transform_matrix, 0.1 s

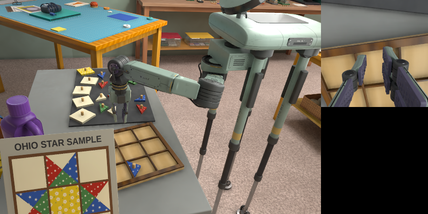R 688 86 94, 0 0 -100, -100 -5 0, 24. Base. Camera 798 1024 750, -25 -81 -53, -96 25 7
matrix: 0.048 -0.999 0.000 0.688 -0.999 -0.048 0.003 0.086 -0.003 0.000 -1.000 0.094; gripper: 0.024
base: 0.000 0.000 0.000

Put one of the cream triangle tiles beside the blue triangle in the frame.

matrix: 0.195 -0.981 -0.001 0.692 -0.981 -0.195 0.003 0.034 -0.003 0.000 -1.000 0.092
